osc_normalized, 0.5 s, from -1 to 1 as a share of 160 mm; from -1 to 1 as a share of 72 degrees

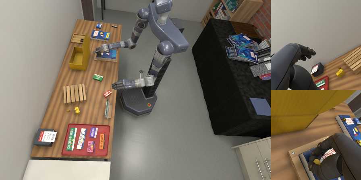R 472 -316 52, 0 0 -100, 26 -97 0, 3, tips 20 40 122, 23 52 123, 7 64 125, -10 41 58, -22 41 53. L 440 299 329, 56 -14 -82, -80 20 -57, 96, tips 15 12 123, 21 -106 124, 4 -106 125, -13 -107 122, -28 -104 102. Base. Camera 673 878 1322, -29 -45 -85, -93 34 14

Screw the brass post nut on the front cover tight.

[0.006, 0.000, 0.005, -0.005, 0.001, -0.276, 0.99, -0.006, 0.005, -0.005, 0.000, 0.000, 0.000, 0.000, 0.000, 0.000, 0.001, 0.004, -0.009, 0.000, 0.000, 0.000, 0.001, -0.002, 0.000, 0.000, 0.000, 0.000, -1.00, 0.000, 0.000, 0.000, 0.000, 0.000, 0.000, 0.000, 0.000, 0.000, 0.000, 0.000, 0.000, 0.000, 0.000, 0.000, 0.000, 0.000, 0.000]
